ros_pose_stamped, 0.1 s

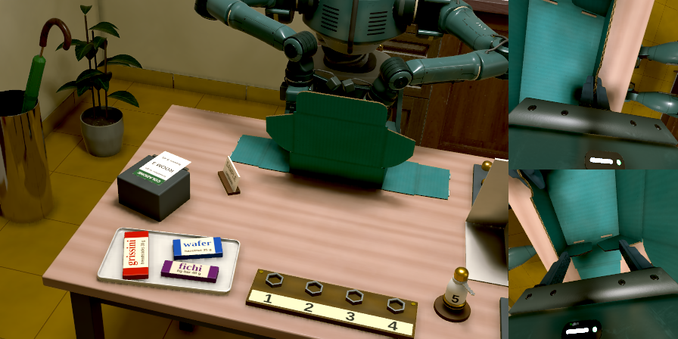R 513 -89 87, 5 7 -100, 100 -5 4, 90. L 455 41 45, -5 -38 -93, -100 6 3, 3. Base. Camera 2009 37 977, -82 -13 -56, -18 98 4
right_pose: {position: {x: 0.5129, y: -0.0895, z: 0.0873}, orientation: {x: -0.723, y: -0.689, z: -0.042, w: 0.009}}
right_gripper: {position: 0.0900}
left_pose: {position: {x: 0.4552, y: 0.0406, z: 0.0452}, orientation: {x: 0.673, y: -0.714, z: 0.122, w: 0.149}}
left_gripper: {position: 0.0026}
base: {forward: 0.0000, left: 0.0000, turn_left: 0.000}

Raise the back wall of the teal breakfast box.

right_pose: {position: {x: 0.5084, y: -0.0905, z: 0.0734}, orientation: {x: -0.723, y: -0.690, z: -0.026, w: 0.023}}
right_gripper: {position: 0.0710}
left_pose: {position: {x: 0.4572, y: 0.0396, z: 0.0375}, orientation: {x: 0.679, y: -0.708, z: 0.120, w: 0.149}}
left_gripper: {position: 0.0000}
base: {forward: 0.0001, left: 0.0000, turn_left: 0.000}
